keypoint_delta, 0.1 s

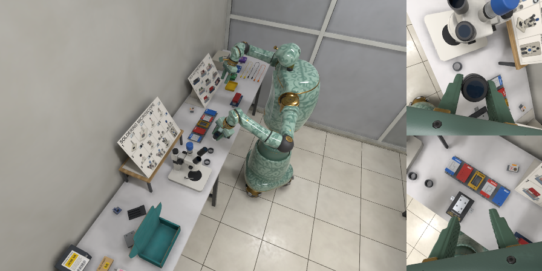R 154 1032 1435, -34 93 -13, -37 0 93, 46. L 86 1098 976, -46 88 10, -51 -36 78, 35. Base. Camera 1443, 1 75 67, 100 -1 0

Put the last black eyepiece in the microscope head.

R500500500500500501499500501 L482475456492498474491493498
